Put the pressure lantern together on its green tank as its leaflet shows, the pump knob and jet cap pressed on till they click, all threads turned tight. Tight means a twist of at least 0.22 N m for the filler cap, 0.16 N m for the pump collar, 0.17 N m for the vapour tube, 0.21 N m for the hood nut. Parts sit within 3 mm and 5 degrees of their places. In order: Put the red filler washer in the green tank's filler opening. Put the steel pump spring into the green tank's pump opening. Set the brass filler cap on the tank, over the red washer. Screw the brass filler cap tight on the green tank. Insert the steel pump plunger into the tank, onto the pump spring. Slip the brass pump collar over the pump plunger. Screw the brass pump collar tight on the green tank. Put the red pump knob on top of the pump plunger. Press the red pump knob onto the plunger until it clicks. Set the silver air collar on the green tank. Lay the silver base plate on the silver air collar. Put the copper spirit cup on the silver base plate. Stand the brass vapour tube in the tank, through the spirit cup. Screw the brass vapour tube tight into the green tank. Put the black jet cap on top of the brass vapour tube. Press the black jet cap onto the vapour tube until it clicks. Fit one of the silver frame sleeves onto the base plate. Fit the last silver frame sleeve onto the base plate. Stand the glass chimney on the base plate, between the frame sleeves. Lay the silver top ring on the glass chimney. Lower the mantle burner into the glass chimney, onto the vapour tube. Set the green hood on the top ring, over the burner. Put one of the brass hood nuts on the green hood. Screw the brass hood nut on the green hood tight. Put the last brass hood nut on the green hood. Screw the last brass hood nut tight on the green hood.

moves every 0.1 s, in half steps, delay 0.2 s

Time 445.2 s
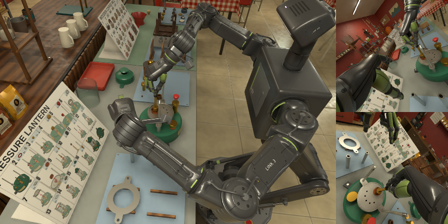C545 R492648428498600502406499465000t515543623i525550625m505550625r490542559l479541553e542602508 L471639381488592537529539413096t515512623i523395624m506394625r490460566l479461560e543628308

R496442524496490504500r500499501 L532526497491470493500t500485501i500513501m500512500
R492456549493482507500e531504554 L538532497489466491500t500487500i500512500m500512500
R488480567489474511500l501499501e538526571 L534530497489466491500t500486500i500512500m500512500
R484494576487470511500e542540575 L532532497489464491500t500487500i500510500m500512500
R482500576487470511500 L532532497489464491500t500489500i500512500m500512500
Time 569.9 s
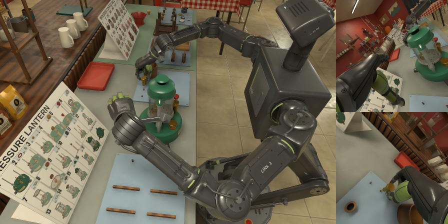C545 R474680493500600500400500494013t515527624i515564625m506545563r490543555l478542551e562628537 L471640381489593536529538412096t515524616i521382617m504382618r488381614l472386595e542634311

R502414500e494462494
R502412500e496464494
R502410500
R504410500
R504410498
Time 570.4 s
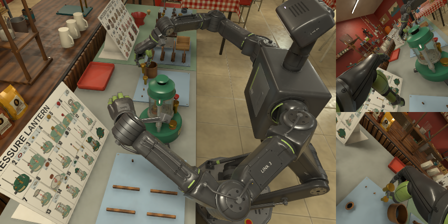C545 R474659493500600500400500494013t515527624i515564625m506545563r490543555l478542551e562619536 L471640381489593536529538412096t515524616i521382617m504382618r488381614l472386595e542634311

R502410500
R502410500
R502410498e488458481
R501412492e488456477
R503418484500498500500e484460473
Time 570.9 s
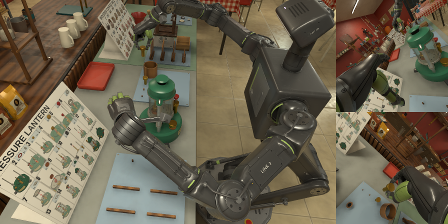C545 R474635493500600500400500494013t515527624i515564625m506545563r490543555l478542551e560611533 L471640381489593536529538412096t515524616i521382617m504382618r488381614l472386595e541634311

R503432468502496500500
R504446450502496500500
R505466431500494500500
R504482419500492502500
R505494413500492502500t502515496
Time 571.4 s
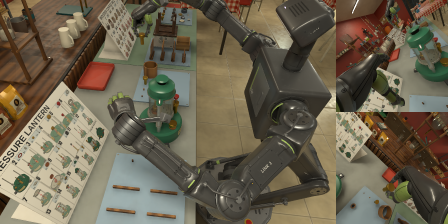C545 R474616484500600500400500491013t515527624i515564625m506545563r490543555l478542551e556600526 L471640381489593536529538412096t515524616i521382617m504382618r488381614l472386595e542634311

R506498419500492502500e477486464
R504498452
R505496486
hold
hold
